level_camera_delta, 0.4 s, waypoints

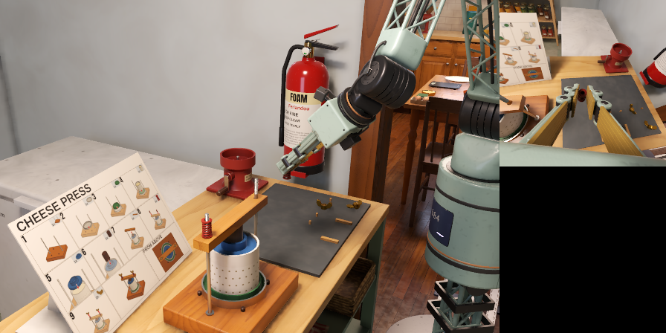R 101 454 1142, -51 71 48, 68 -1 74, 19. Base. Camera 1582, 0 38 93, 100 -1 0

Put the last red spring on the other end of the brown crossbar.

R427429369499477501481 B500500500
